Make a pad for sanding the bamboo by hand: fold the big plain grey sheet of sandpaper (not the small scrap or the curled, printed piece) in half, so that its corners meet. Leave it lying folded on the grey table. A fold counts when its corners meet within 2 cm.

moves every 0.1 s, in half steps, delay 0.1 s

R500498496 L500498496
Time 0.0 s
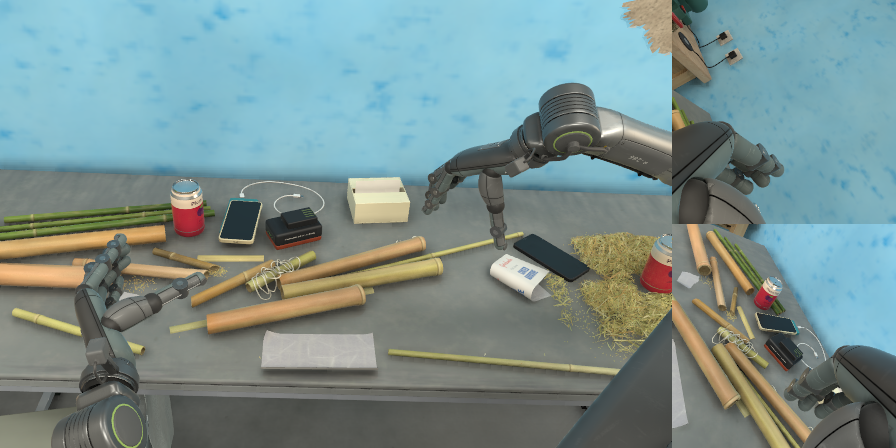C535 R559644462500600500428500570114t518487647i525624648m505625649r485625645l467623622e659618449 L446637419550485585586500449114t518513647i525376648m505376649r485375645l467377622e484700308

R500494496 L500496496
R500486498e496496502 L500488496e498488502
R500474498e498484500 L500474498e500474502
R502460498e498470500 L500460498e500460502
R502446496e498456502 L500446496e498448504
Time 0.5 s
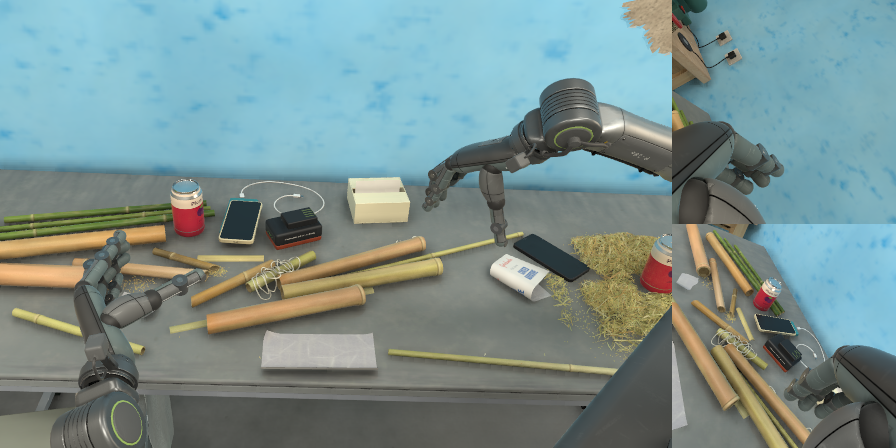C535 R559640462500600500428500570114t518487647i525624648m505625649r485625645l467623622e659615449 L446633419550485585586500449114t518513647i525376648m505376649r485375645l467377622e484697308

R502434496e496446502 L500436496e494442506
R500432496e496444504 L500432496e494440506
R500432496e496444502 L500432498e494440506
R500440496e496450502 L500440498e498442504
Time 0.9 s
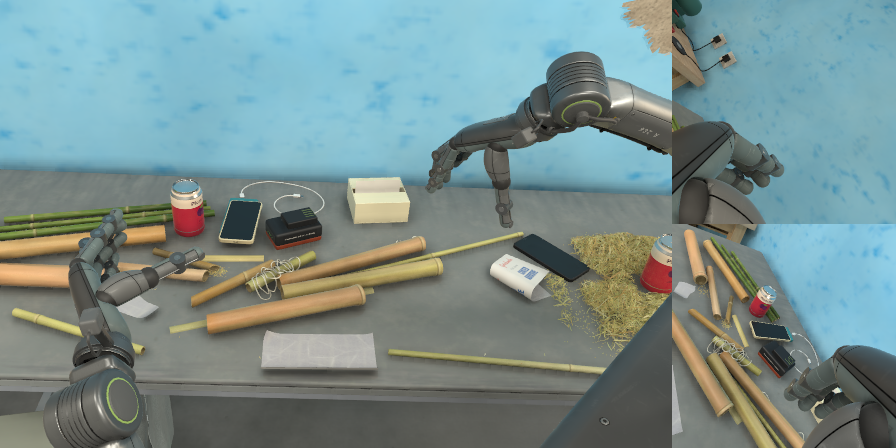C535 R559630462500600500428500570114t518487647i525624648m505625649r485625645l467623622e659606449 L446623419550485585586500450114t518513647i525376648m505376649r485375645l467377622e483688308

R500442498e496452502 L500440496e498442502
R500442496e496452502 L500442496e500442502
R500440496e496450502 L500440496e498442502
R500440496e496452502 L500442496e500442502
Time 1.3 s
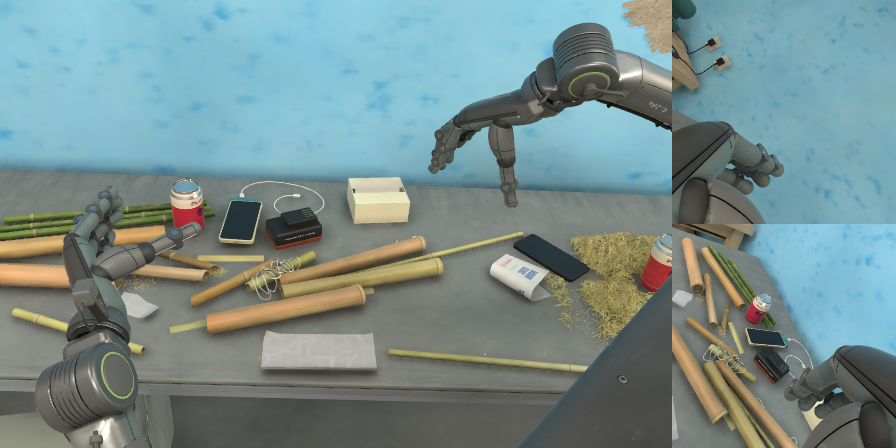C535 R559621462500600500428500570114t518487647i525624648m505625649r485625645l467623622e659597449 L446614419550485585586500449114t518513647i525376648m505376649r485375645l467377622e483679308

R500440496e496452502 L500442496e500442502
R500440498e496450502 L500440496e500442502
R502440498e496450502 L500440496e498442502
R502444496e498454500 L500444496e500442502
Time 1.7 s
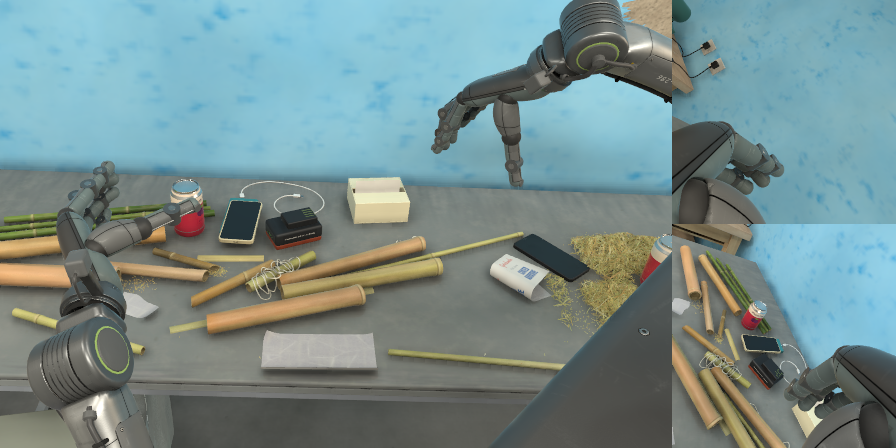C535 R559613462500600500428500570114t518487647i525624648m505625649r485625645l467623622e659587449 L446606419550485585586500450114t518513647i525376648m505376649r485375645l467377622e483670308

R502442496e496452502 L500442498e500442502
R500442496e496452502 L500442498e500442502
R500442496e496452502 L500442496e500442502
R500440496e496452502 L500440496e498442502
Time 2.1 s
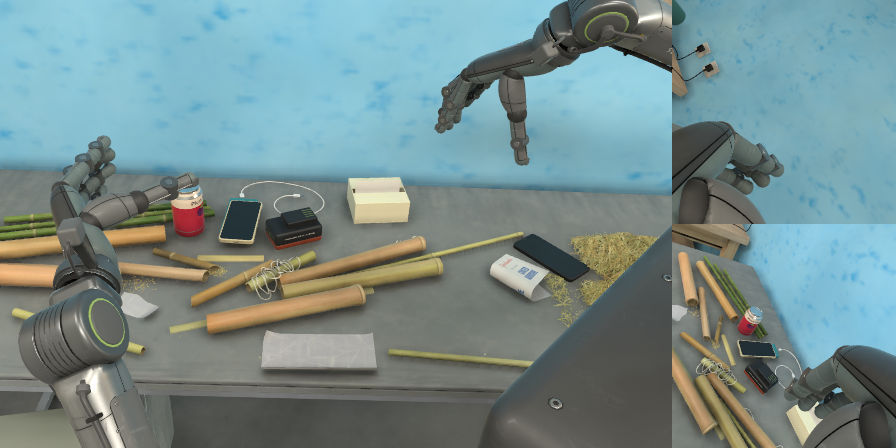C535 R559604462500600500428500570114t518487647i525624648m505625649r485625645l467623622e659579449 L446597419550485585586500449114t518513647i525376648m505376649r485375645l467377622e483661308

R500442496e496452502 L500442496e498442502
R500446496e496456500 L500446496e502444500
R500456496e496466500 L500456496e506448498
R500470496 L500470496e504462498
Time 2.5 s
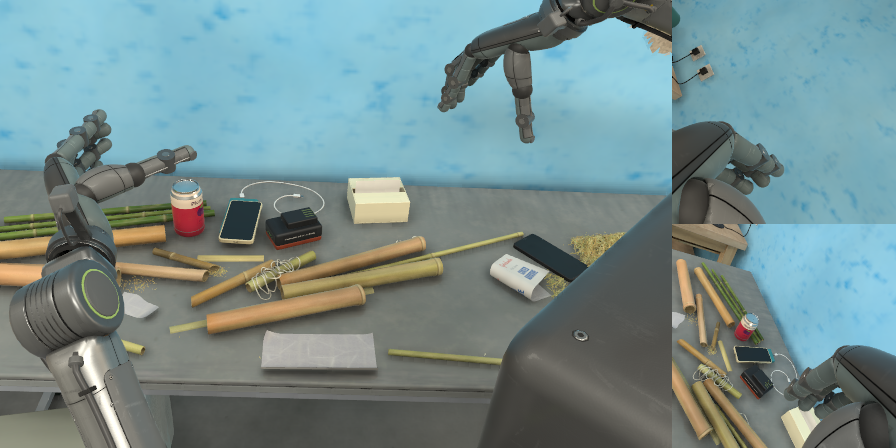C535 R559595462500600500428500570114t518487647i525624648m505625649r485625645l467623622e659570449 L446588419550485585586500449114t518513647i525376648m505376649r485375645l467377622e483653308

hold
hold
hold
hold
hold
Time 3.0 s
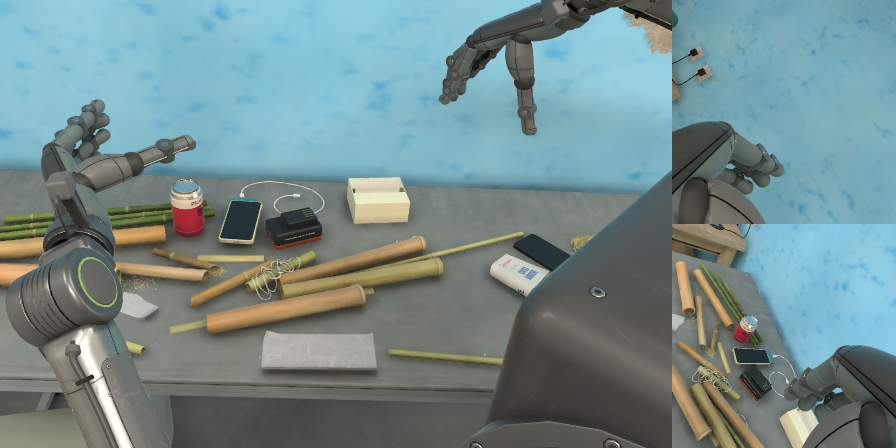C535 R559595462500600500428500570114t518487647i525624648m505625649r485625645l467623622e659569449 L446588419550485585586500449114t518513647i525376648m505376649r485375645l467377622e484650308

R502496496
L500498496
R498498494498500502500
R494500490494502504500
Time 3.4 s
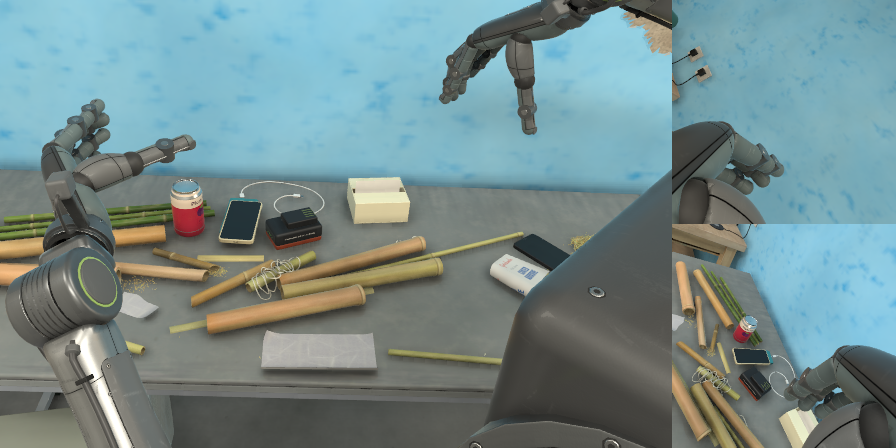C535 R559594462500600499428500570114t518487647i525624648m505625649r485625645l467623622e659568449 L446587419550485585586500449114t518513647i525376648m505376649r485375645l467377622e484650307

R489504485490502508500
R485506479486504509500
R479508473481504513500
R475510469477506515500
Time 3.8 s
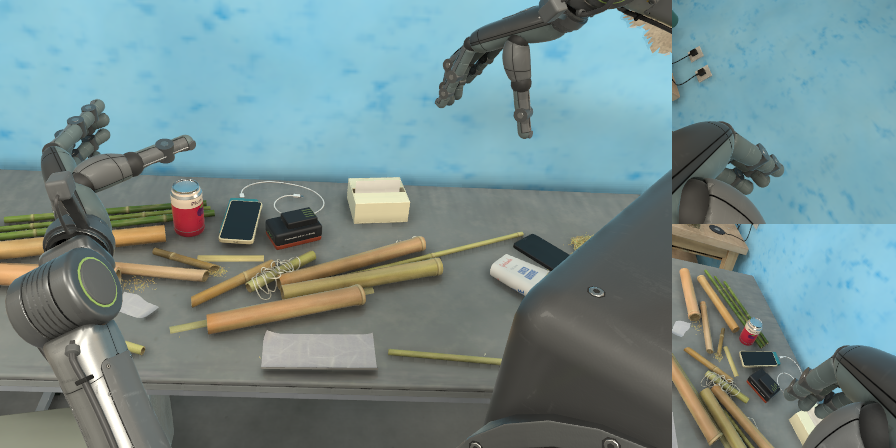C535 R556596459494599491430502571114t518487647i525624648m505625649r485625645l467623622e659570449 L446588419550485585586500450114t518513647i525376648m505376649r485375645l467377622e484650307

R472512465473508519500
R468512459469510521500
R464510454463510524500
R460508450457512526500
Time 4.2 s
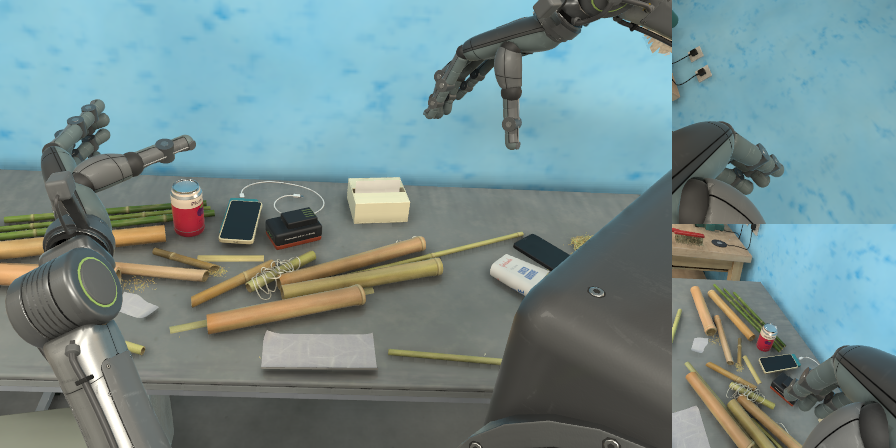C535 R551598453484596477433506574114t518487647i525624648m505625649r485625645l467623622e658574449 L446588419550485585586500450114t518513647i525376648m505376649r485375645l467377622e484650307

R456506446451514528500
R454502444447516528500
R453496442441518529500
R453490442437522529500
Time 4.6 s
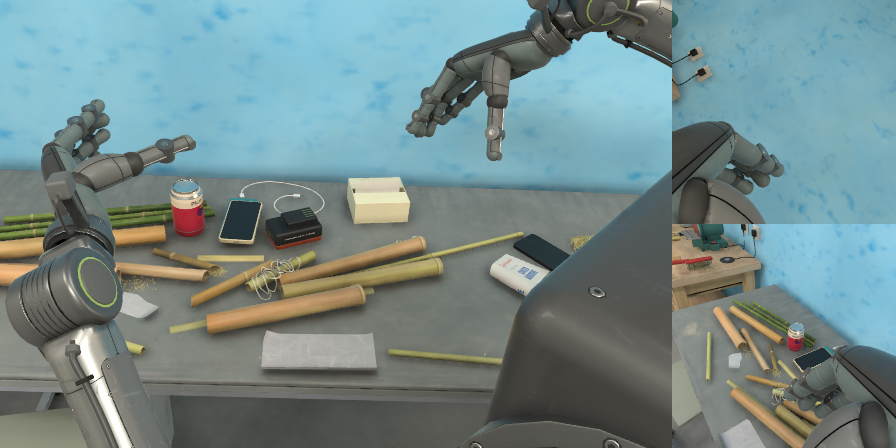C535 R542598442465580450437520575114t518487647i525624648m505625649r485625645l467623622e658581448 L446588419550485585586500450114t518513647i525376648m505376649r485375645l467377622e484650307

R452484444431524529500
R452478446425524529500
R454472450419526530500
R456464456413526530500
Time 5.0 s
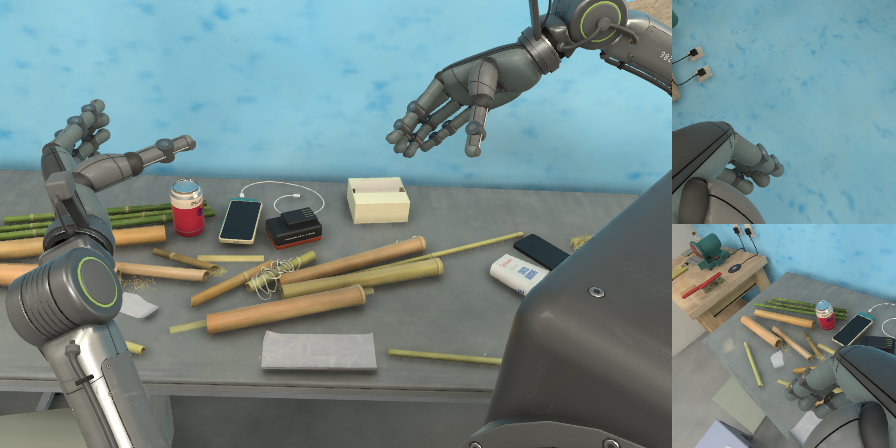C535 R534594434449552432442538572114t518487647i525624648m505625649r485625645l467623622e657589445 L446587419550485585586500449114t518513647i525376648m505376649r485375645l467377622e484650308

R459460466407528528500
R463454476403528526500
R466452488397530525500
R472450503393530525500
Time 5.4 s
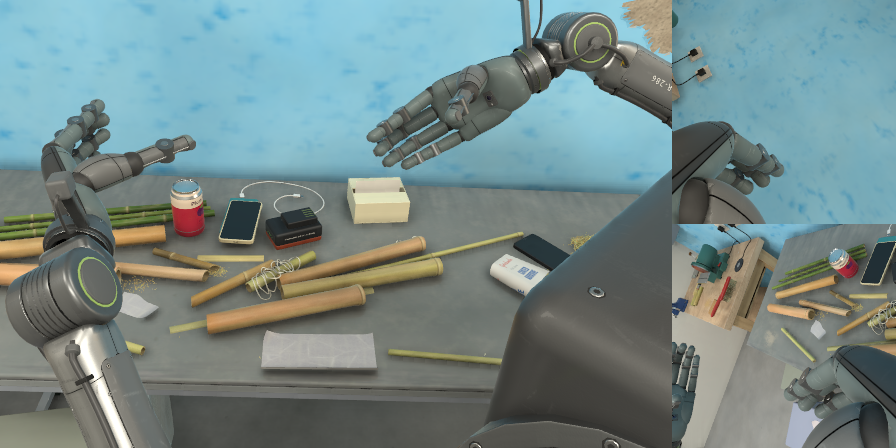C535 R527586430433505426444563554114t518487647i525624648m505625649r485625645l467623622e657599441 L446587419550485585586500449114t518513647i525376648m505376649r485375645l467377622e484650308

R475448519387530527500
R478446533385528531500
R480444547388528535500
R485446561394528541500
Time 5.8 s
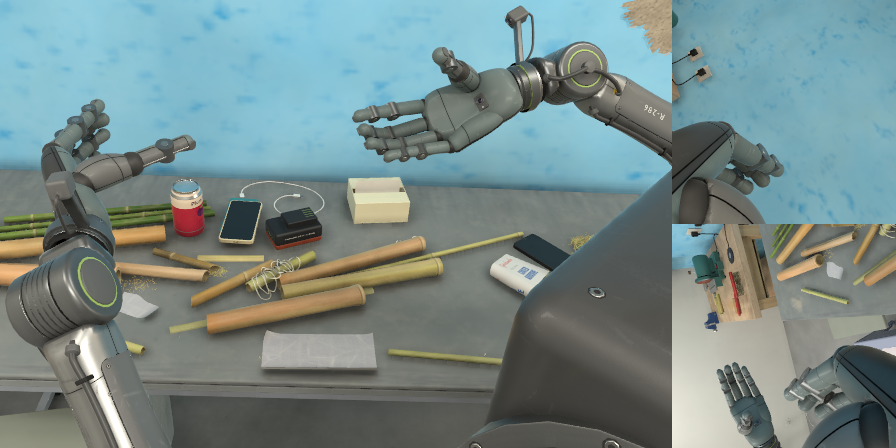C535 R522573437427448456437576514114t518487647i525624648m505625649r485625645l467623622e656611435 L446587419550485585586500449114t518513647i525376648m505376649r485375645l467377622e484650308

R491452572400528544500
R500464580402526546500
R510476587404526548500
R518490593404524550500
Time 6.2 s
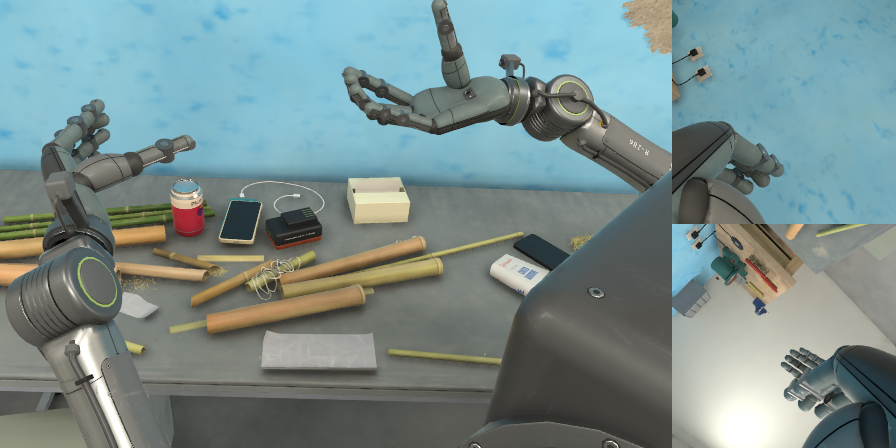C535 R522567450438421496422562489114t518487647i525624648m505625649r485625645l467623622e650624427 L446588419550485585586500449114t518513647i525376648m505376649r485375645l467377622e484650308

R526506595402524550500
R532522596402522552500
R534536590403520554500
R534548580407520556500
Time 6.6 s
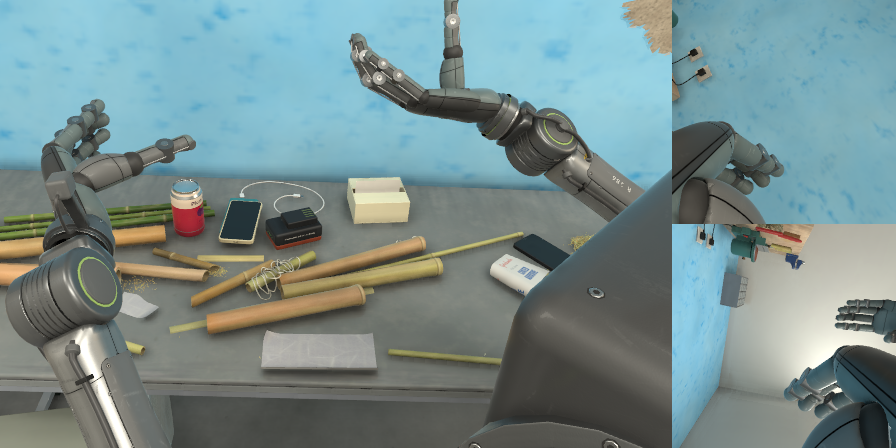C535 R528569468464419547407527475114t518487647i525624648m505625649r485625645l467623622e643637417 L446587419550485585586500449114t518513647i525376648m505376649r485375645l467377622e484650308

R533558572409518556500
R529570561411516556500
R528582551413516556500
R524594541415516556500
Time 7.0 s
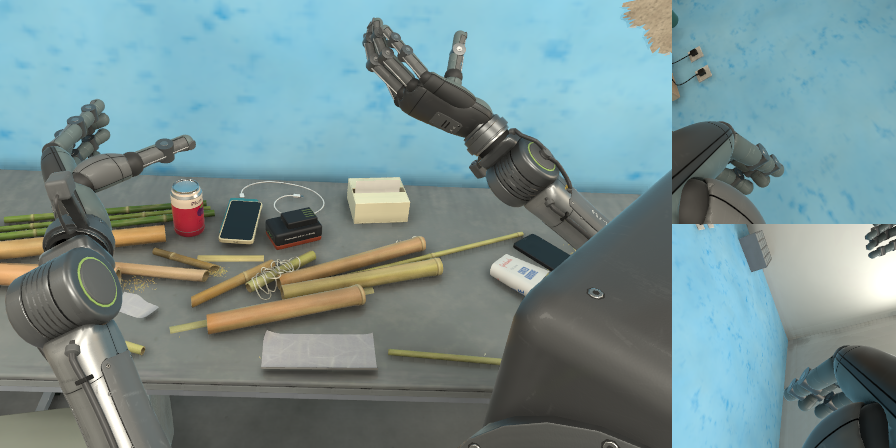C535 R535583483494450587403481482114t518487647i525624648m505625649r485625645l467623622e632649406 L446587419550485585586500450114t518513647i525376648m505376649r485375645l467377622e484650308

R521604529417516554500
R515612519419516554500
R510618506422516553500
R504622494424516551500
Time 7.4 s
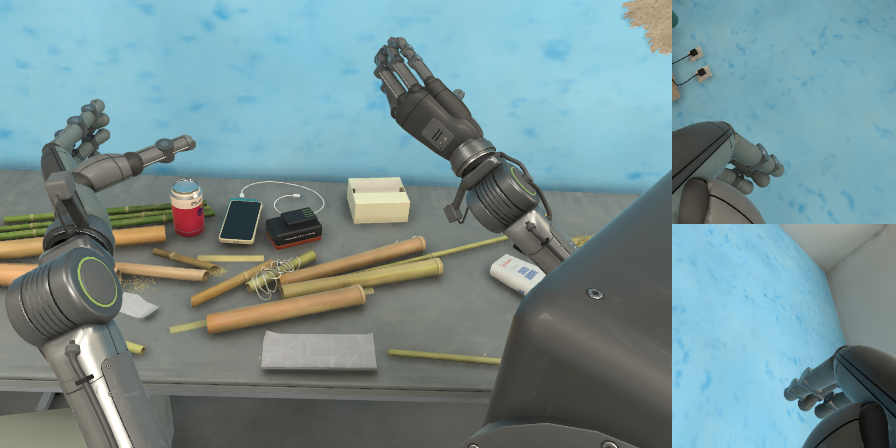C535 R538600487509488599412453502114t518487647i525624648m505625649r485625645l467623622e621657393 L446587419550485585586500450114t518513647i525376648m505376649r485375645l467377622e484650308

R497622482426516549500
R491622472428516547500
R488618461430516547500
R482616453432516543500
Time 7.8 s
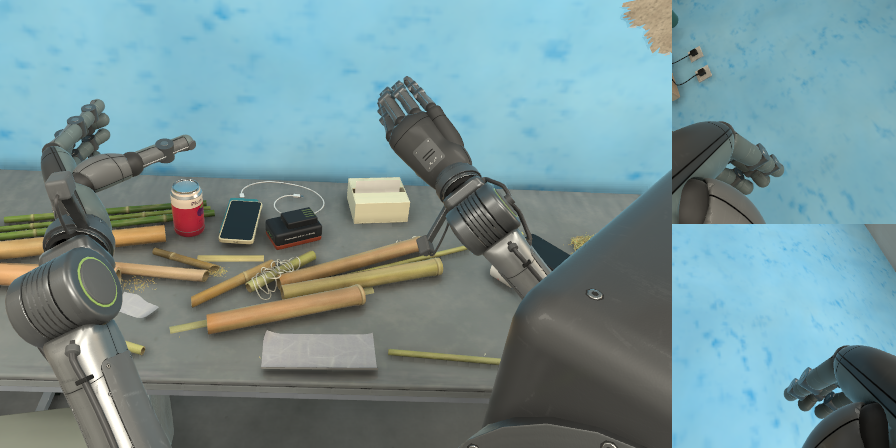C535 R537624483514536592430437535114t518487647i525624648m505625649r485625645l467623622e609662381 L446587419550485585586500450114t518513647i525376648m505376649r485375645l467377622e484650308

R476616447432516541500
R463624442430514541500
R447636440428514539500
R433644441428512537500
